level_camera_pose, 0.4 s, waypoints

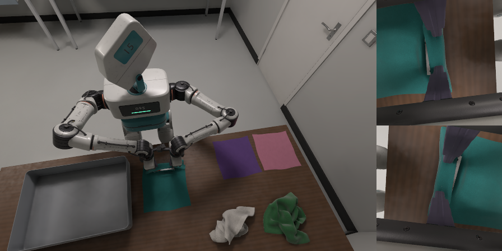R -124 1040 348, 13 99 3, 20 0 -98, 0. L -30 1040 360, -14 99 -2, -20 0 98, 0. Base. Camera 1888, 5 86 51, 100 -6 0
R469760337513599503520500402000 L493760340486599498480500598000 B500500500

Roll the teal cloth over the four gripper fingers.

R469761337513599503520500402000 L493761340486599497480500598000
